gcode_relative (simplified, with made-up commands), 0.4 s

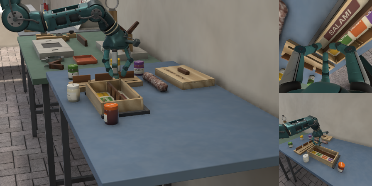R 445 89 88, 1 1 -100, -89 -45 -2, 26, tips 0 -22 153, 19 11 152, -18 11 152. Base. Camera 575 -1552 491, -3 96 -28, 100 3 -2

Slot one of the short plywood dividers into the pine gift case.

G91 G1 X8.8 Y94.3 Z0.5 A-0.6 B0.5 C11.1 S26.9
